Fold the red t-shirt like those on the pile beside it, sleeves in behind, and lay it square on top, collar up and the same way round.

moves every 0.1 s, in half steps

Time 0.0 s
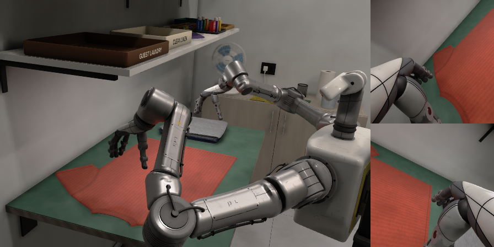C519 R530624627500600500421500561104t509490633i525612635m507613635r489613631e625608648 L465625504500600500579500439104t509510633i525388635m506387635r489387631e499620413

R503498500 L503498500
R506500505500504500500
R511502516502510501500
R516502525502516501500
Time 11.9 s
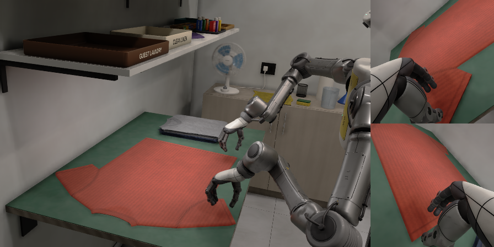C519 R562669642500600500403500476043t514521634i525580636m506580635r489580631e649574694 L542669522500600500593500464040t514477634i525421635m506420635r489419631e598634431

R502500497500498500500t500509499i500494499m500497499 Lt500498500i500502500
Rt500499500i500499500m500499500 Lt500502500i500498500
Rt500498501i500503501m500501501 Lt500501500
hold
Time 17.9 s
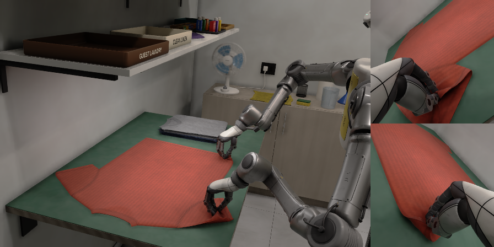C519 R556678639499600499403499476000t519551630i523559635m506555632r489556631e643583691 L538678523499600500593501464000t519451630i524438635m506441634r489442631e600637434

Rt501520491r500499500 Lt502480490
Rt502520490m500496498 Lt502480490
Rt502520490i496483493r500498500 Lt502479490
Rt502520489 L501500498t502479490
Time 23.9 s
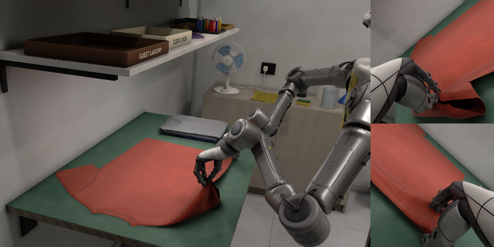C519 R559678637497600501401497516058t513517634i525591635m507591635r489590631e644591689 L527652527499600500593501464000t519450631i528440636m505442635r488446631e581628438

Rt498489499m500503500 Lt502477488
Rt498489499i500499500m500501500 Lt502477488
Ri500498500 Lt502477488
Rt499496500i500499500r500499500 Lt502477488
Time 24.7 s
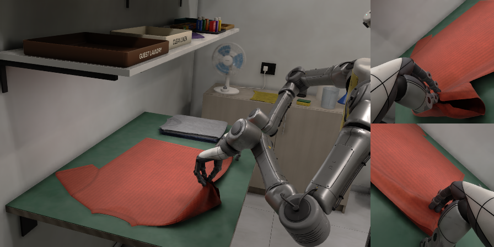C519 R559678637497600501401497516062t512510634i525587635m507589635r489587631e644591689 L527652527499600500593501464000t519450631i528440636m505442635r488446631e581628438

Rt501505500i500498500 Lt502477488
Rm500497500 Lt502477488
Rt501505500 Lt502477488
Rt500503500m500499500r500498500 Lt502477488
Rt501510499i500495499m500497499r500495500 Lt502477488
Rt501517498i499491499m500495499 Lt502477488
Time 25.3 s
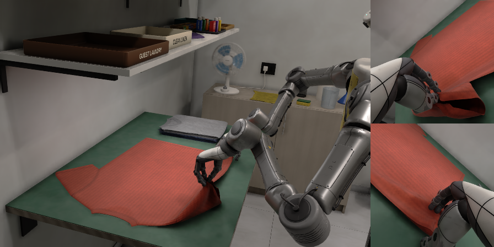C519 R559678637497600501401497516056t512513634i525584635m507587635r489583631e644591689 L527652527499600500593501464000t519450631i528440636m505442635r488446631e581628438

Rt502522498i499489499m500493499r500496500 Lt502477488
Rt501517498i500492499m500494499r500496500 Lt502477488
Rt499493501i501504501m500500501r500502500 Lt502477488
R503502500t498488502i501507501 Lt502477488
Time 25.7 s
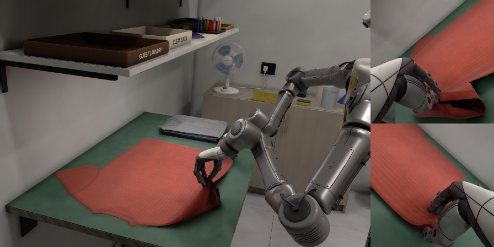C519 R559678637497600501401497516038t515526633i524579635m507582635r489581631e644591689 L527652527499600500593501464000t519450631i528440636m505442635r488446631e581628438

Ri501508501r500504500 Lt502477488
Rt499492501i501507501m500502501 Lt502477488
Rt499492501m500502501 Lt502477488
Rt499492501i500503500 Lt502477488
Rt499497500i500498499m500499500r500498500 Lt502477488
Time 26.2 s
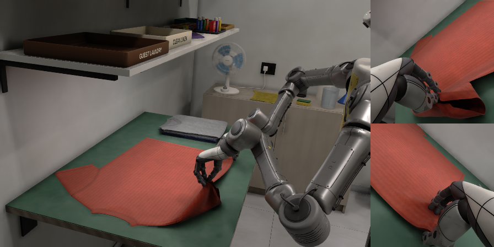C519 R559678637497600501401497516047t514521634i525585636m507583635r489584631e644591689 L527652527499600500593501464000t519450631i528440636m505442635r488446631e581628438

Ri500496500 Lt502477488
Rt500501500i500497500m500497500r500498500 Lt502477488
R502504501i500495500r500497500 Lt502477488
Rt500507499i499496499r500496500 Lt502477488
Rt501517497i499491499m500495499r500496500 Lt502477488
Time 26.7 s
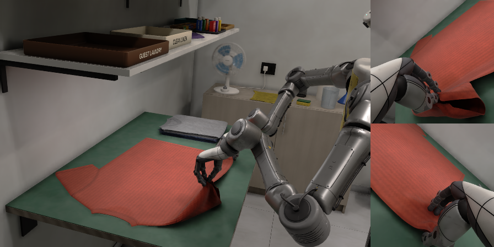C519 R558678637497600501401497516045t514520634i525581635m507581635r489580631e644591689 L527652527499600500593501464000t519450631i528440636m505442635r488446631e581628438

Rt502525494i499488498m500493498r500497500 Lt502477488
Rt502522494i499488498m500491498r500497500 Lt502477488
Rt500512497m500492499r500495500 Lt502477488
Rt498500501i500496499r500494500 Lt502477488
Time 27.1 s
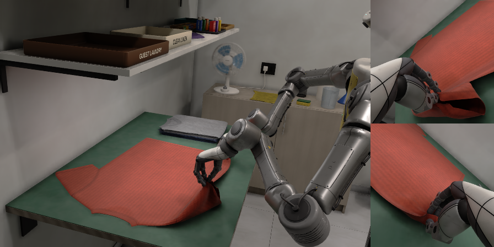C519 R558679638497600501401497516010t518546628i524571634m507573634r489575631e644591689 L527652527499600500593501464000t519450631i528440636m505442635r488446631e581628438

R503500500t497494503i500499500r500494500 Lt502477488
Rt497492503i500500501m500499501 Lt502477488
Rt498493503i500501501r500497500 Lt502477488
Rt498496502i500500501m500499501 Lt502477488
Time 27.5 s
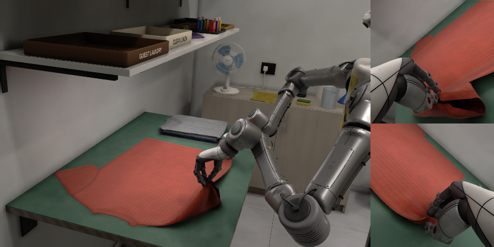C519 R558678638497600501401497516015t517539631i524570634m507571634r489570631e644591689 L527652527499600500593501464000t519450631i528440636m505442635r488446631e581628438

R500502500t499502500i500499500m500498500r500498500 Lt502477488
Rt500504499i500498500m500497500r500498500 Lt502477488
Rt500510497i500495499m500496499r500498500 Lt502477488
Rt500509497i500495499m500496499 Lt502477488
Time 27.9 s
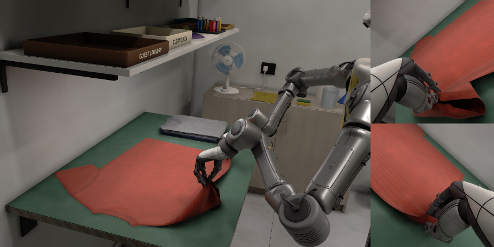C519 R558678638497600501401497516012t517540632i524568634m507569634r489567631e644591689 L527652527499600500593501464000t519450631i528440636m505442635r488446631e581628438

R503502500t501515495i499491498m500494499r500498500 Lt502477488
R503500500t500513495i499491497m499494499 Lt502477488
R502500501t500515493i499489496m499493498r500498500 Lt502477488
Rt500513494r500498500 Lt502477488
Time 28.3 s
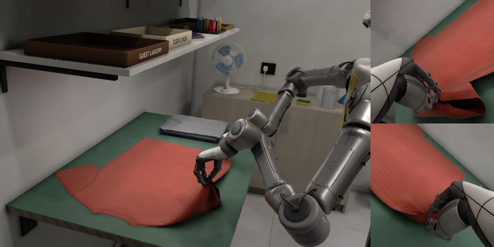C519 R558678638497600501401497516001t518548630i524565634m506565634r489565631e643591689 L527652527499600500593501464000t519450631i528440636m505442635r488446631e581628438

Rt500511495i499490497m500495498 Lt502477488
Rt500513495i499489497m500494498r500498500 Lt502477488
R501500498t501515493i498488496m500493498 Lt502477488
Rt501517492i498487495r500498500 Lt502477488
R500502500t501519491i498486495m500492497 Lt502477488
Rt501519491m500492497 Lt502477488
Rt501519491i499485495r500499500 Lt502477488
R500502500t501520491m500492497r500499500 Lt502477488
Rt502520491m499491497r500498500 Lt502477488
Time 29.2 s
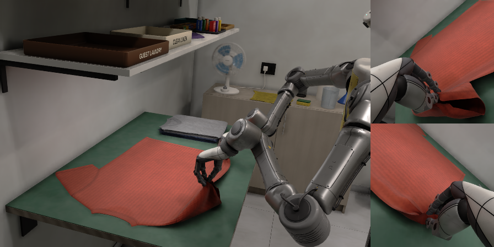C519 R557678638497600501401497516000t518547631i525563634m507564635r489561631e643591689 L527652527499600500593501464000t519450631i528440636m505442635r488446631e581628438

Rt502521490i498485494 Lt502477488
Rt502521490i498484494 Lt502477488
Rt502521490m500491496 Lt502477488
Rt502521490r500499500 Lt502477488
Rt502522490m500490496 Lt502477488
Rt502522490 Lt502477488
Rt502522490 Lt502477488
Rt502522489r500499500 Lt502477488
Rt502522489i497483493 Lt502477488
R501502498t502522489 L500498500t502477488
R500494500498502499500t502522489 L486494505t502477488
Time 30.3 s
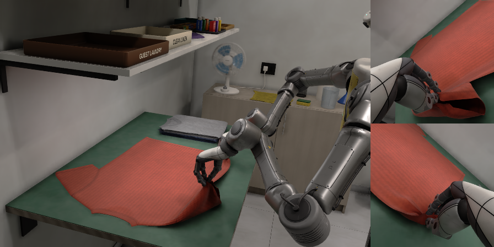C519 R557678638497600501401497516000t518548631i525563635m506564635r489559632e643591689 L527652527499600500593501464000t519450631i528440636m505442635r488446631e581628438

R500482500t502522489 L472490511t502477488
R497474500500504500500t502522489 L473490509t502477488
R494472501t502522489r500499500 L486490505t502477488
R492470504500504500500t502522489 L494492501t502477488
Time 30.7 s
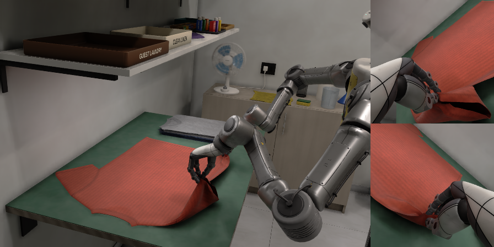C519 R556674638497600500402497518000t518548631i525564635m506564635r489559632e643589689 L522651529499600500593501464000t519450631i528440636m505442635r488446631e578627441

R489470504t502522489 L496492502t502477488
R486474505501502498500t502522489 L495492504t502477488
R482476507501504498500t502522489 L493492502t502477488
R481476508t502522489e482482497 L493494502t502477488
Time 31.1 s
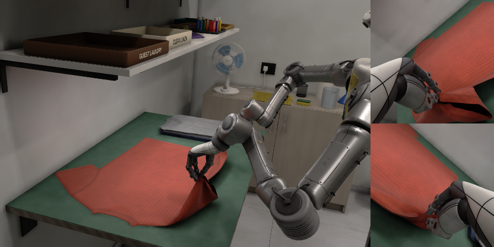C519 R552668640498600501402498521000t518548631i525564635m506564635r489559632e640585689 L520649530499600500593501464000t519450631i528440636m505442635r488446631e576626442

R480478507500502500500t502522489e482482497 L493494502t502477488
R482482507500502500500t502522489e482482497 L485488506t502477488
R484484505500504500500t502522489e485488496 L473482509t502477488
R485486506t502522489 L466482512t502477488
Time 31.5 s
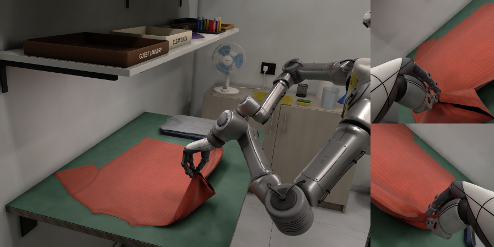C519 R549665641499600501403499523000t518548631i525564635m506564635r489559632e637581689 L516647531499600500593501464000t519450631i528440636m505442635r488446631e573625444

R484488508t502522489 L465484513t502477488
R482490507500502500500t502522489 L465484516t502477488
R482490507t502522489 L463484515t502477488
R484490508500502500500t502522489 L463488515t502477488
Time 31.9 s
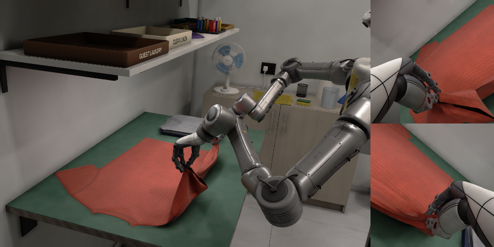C519 R544663643499600501403499524000t518548631i525564635m506564635r489559632e635580688 L508644535499600500593501464000t519450631i528440636m505442635r488446631e568622449

R485492506500502500500t502522489 L463490515t502477488
R484494505t502522489 L463492515t502477488
R482494507500502500500t502522489 L463494515500500500500t502477488
R482494507500504500500t502522489 L463498515t502477488
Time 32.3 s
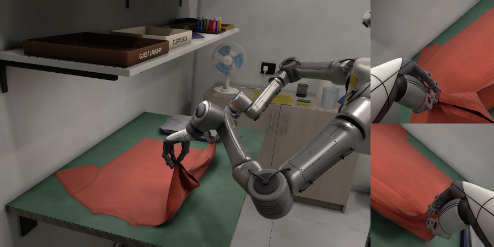C519 R540661645499600500403499526000t518548631i525564635m506564635r489559632e633579687 L498643539500600500593500464000t519450631i528440636m505442635r488446631e563620454

R482496507t502522489 L463500515t502477488
R484498508502502501500t502522489 L463500515t502477488
R484498508t502522489 L465502513t502477488
R482500507500502500500t502522489 L465504513t502477488
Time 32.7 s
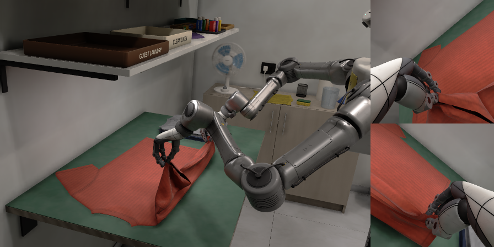C519 R536661646499600501404499527000t518548631i525563635m506564635r489559632e631579686 L490644541500600500593500464000t519450631i528440636m505442635r488446631e559619460

R484500505t502522489e482498491 L465506513t502477488
R484502505500502500500t502522489e482498491 L465508513t502477488
R485502506t502522489 L469510511t502477488
R491502506500502500500t502522489 L481506508t502477488
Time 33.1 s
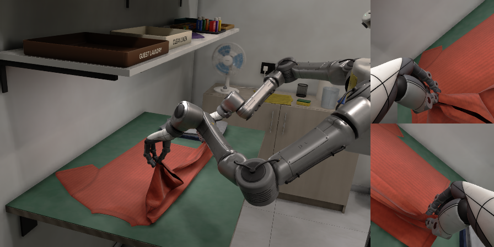C519 R531662648500600501404499529000t518548631i525563635m506564635r489559632e628579684 L482646545500600500593500464000t519450631i528440636m505442635r488446631e556618465

Rt502522489 L495500504t502477488
Rt502522489 Lt502477488
Rt502522489 Lt502477488
Rt502522489 Lt502477488
Rt502522489 Lt502477488
